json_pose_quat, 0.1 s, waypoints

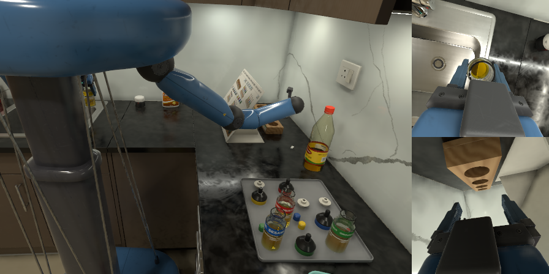R 543 -743 117, 86 7 -50, -8 100 0, 94. L 656 276 128, 50 5 -87, 10 -99 0, 53. Base. Camera -675 -368 616, 88 -1 -48, 1 -100 5
{"right": {"position": [0.543, -0.743, 0.117], "rotation": [0.497, -0.037, 0.867, 0.018], "gripper": 0.094}, "left": {"position": [0.656, 0.276, 0.128], "rotation": [0.014, -0.965, -0.051, -0.258], "gripper": 0.053}, "base": [0.000, 0.000, 0.000]}

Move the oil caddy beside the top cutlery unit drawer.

{"right": {"position": [0.543, -0.742, 0.091], "rotation": [0.497, -0.039, 0.867, 0.013]}, "left": {"position": [0.656, 0.276, 0.129], "rotation": [0.011, -0.966, -0.045, -0.256], "gripper": 0.047}}
